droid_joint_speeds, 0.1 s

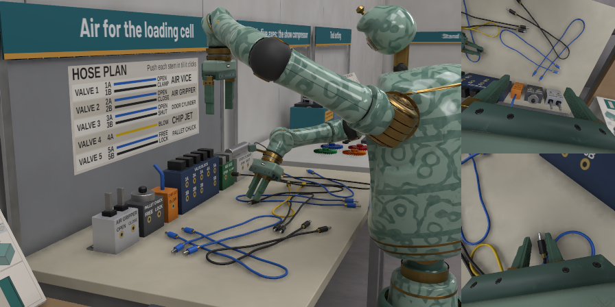R joints 68 43 -74 99 -126 62 -24, 550 -113 32, 29 50 -82, 86 -50 0, 28. L joints 133 37 -100 84 162 -129 95, 517 217 361, 0 0 -100, 0 100 0, 110. Torso joints 273. Base. Camera -88 1547 532, 39 -90 -20, -92 -40 0

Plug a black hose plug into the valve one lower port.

[-0.06, -0.03, -0.01, -0.08, 0.01, -0.08, -0.04, 0.74, 0.00, -0.01, 0.00, 0.00, 0.00, 0.00, 0.00, 0.00, 0.000, 0.000, 0.000, 0.00]
